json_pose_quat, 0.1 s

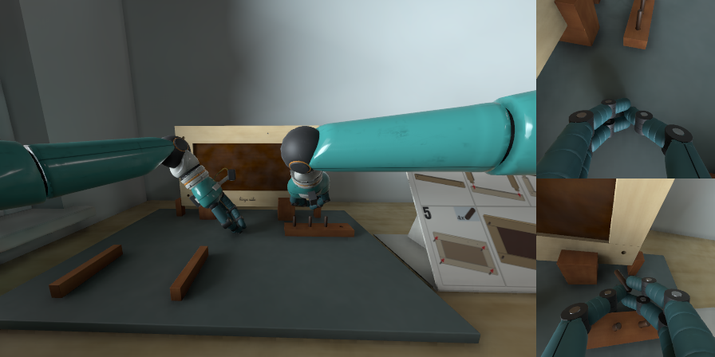R 668 -88 87, 76 -21 -62, -5 -96 27, 0, tips 0 -7 145, 12 9 147, -12 2 144. L 623 102 34, 12 -57 -81, -98 -19 -2, 0, tips 0 7 144, 12 -2 146, -12 -1 142. Base. Head 3 10. Camera 200 4 237, 98 5 -18, 5 -100 0
{"right": {"position": [0.668, -0.088, 0.087], "rotation": [0.135, 0.898, 0.036, 0.417], "gripper": 0.000, "thumb": [0.000, -0.007, 0.145], "index": [0.012, 0.009, 0.147], "middle": [-0.012, 0.002, 0.144]}, "left": {"position": [0.623, 0.102, 0.034], "rotation": [0.189, 0.731, -0.609, 0.241], "gripper": 0.000, "thumb": [0.000, 0.007, 0.144], "index": [0.012, -0.002, 0.146], "middle": [-0.012, -0.001, 0.142]}, "base": [0.000, 0.000, 0.000], "head": [0.049, 0.180]}

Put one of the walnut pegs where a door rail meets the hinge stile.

{"right": {"position": [0.674, -0.086, 0.084], "rotation": [0.113, 0.890, -0.037, 0.441], "gripper": 0.001, "thumb": [0.000, 0.001, 0.141], "index": [0.012, -0.002, 0.142], "middle": [-0.012, -0.001, 0.143]}, "left": {"position": [0.620, 0.104, 0.019], "rotation": [0.191, 0.734, -0.608, 0.233], "middle": [-0.012, -0.004, 0.145]}, "head": [0.047, 0.180]}
